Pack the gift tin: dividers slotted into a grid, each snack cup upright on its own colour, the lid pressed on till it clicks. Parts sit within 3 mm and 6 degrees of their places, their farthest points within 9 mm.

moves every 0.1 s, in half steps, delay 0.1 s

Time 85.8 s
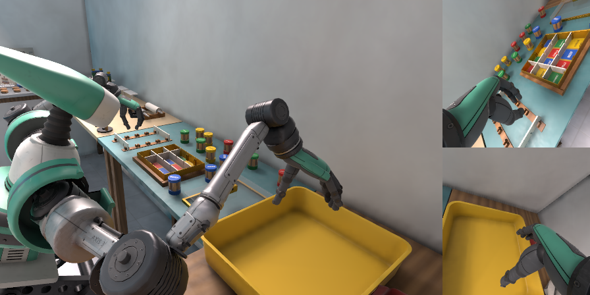C524 R551591387500600500600500508096t515488623i521606624m504606625r487607622l472604602e480587329 L413611547503600500403503476018t515470624i524437625m507437625r490459566l479461560e315599523

L463500526500462503500
L461502525500462503500
L461506525500464503500
L460510527500468503500
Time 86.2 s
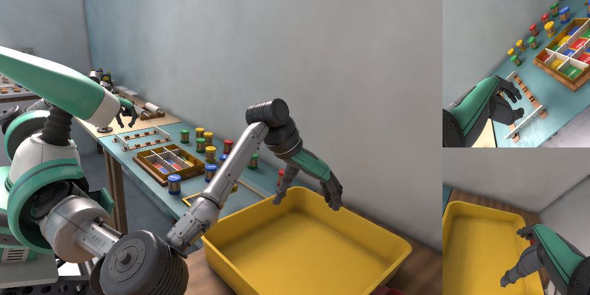C524 R552591387500600500600500508096t515488623i521606624m504606625r487607622l472604602e480587329 L403611554501600500415501447018t515470624i524437625m507437625r490459566l479461560e309600517

L461522525499476502500e484510479
L469540519e482516475
L480546512
L491538505502500501500
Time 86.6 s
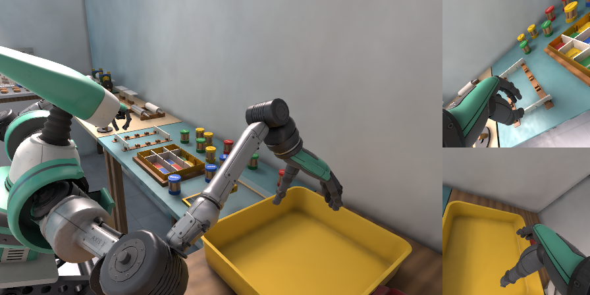C524 R551591387500600500600500508096t515488623i521606624m504606625r487607622l472604602e480587329 L397619558500600500422500438018t515470624i524437625m507437625r490459566l479461560e305603512

L499524502
L501510498
hold
L500500500
